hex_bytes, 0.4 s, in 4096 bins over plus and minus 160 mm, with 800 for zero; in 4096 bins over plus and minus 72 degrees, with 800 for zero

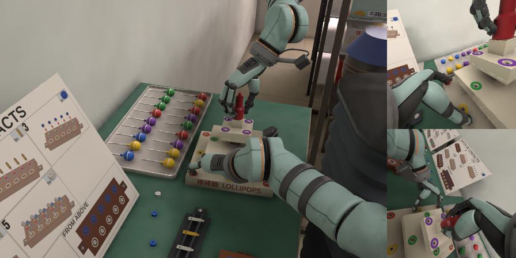R 109 449 781, 1 100 0, -94 1 -35, 16, tips 14 26 104, 20 55 104, 5 56 104. L 63 564 706, 12 84 53, 96 3 -28, 81, tips 15 7 103, 20 -88 105, 5 -90 105. Base. Camera 1398, 1 54 84, 100 -2 0

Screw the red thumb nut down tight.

80580B7F3800806C65FAB8088137FC8017F38008027F07F67F88007FC800800800025800800800800800800800800800800800800
